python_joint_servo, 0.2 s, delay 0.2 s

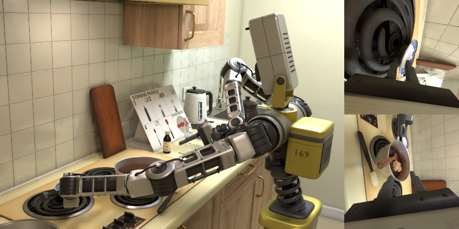R joints 122 -9 -109 128 -138 80 40, 342 126 181, 79 40 -47, 44 16 88, 44. L joints 58 49 -52 33 -51 64 4, 618 428 38, 62 -61 -50, 36 -35 86, 20. Torso joints 466. Base. Camera -375 1341 673, 52 -81 -25, -83 -55 4
right.servo_j([2.132, -0.157, -1.909, 2.227, -2.410, 1.394, 0.703])
right.gripper.move(0.044)
left.servo_j([1.013, 0.855, -0.906, 0.579, -0.882, 1.110, 0.065])
left.gripper.move(0.020)
torso.move(0.466)
base.move(0.000, 0.000, 0.000)

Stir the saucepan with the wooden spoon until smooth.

right.servo_j([2.132, -0.157, -1.909, 2.228, -2.410, 1.395, 0.703])
left.servo_j([0.977, 1.035, -0.909, 0.857, -0.884, 1.053, 0.237])
left.gripper.move(0.056)
